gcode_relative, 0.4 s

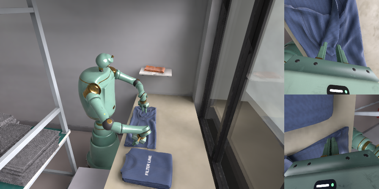R 427 -330 830, -48 11 -87, -87 -6 48, 3. L 445 107 882, 8 15 -99, 87 -49 -1, 30. Base. Camera 676 -1376 1877, -15 87 -47, 98 17 1

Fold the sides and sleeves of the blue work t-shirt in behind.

T1 G91 G1 X5.0 Y0.7 Z-1.0 A0.0 B0.7 C0.0 S4.7
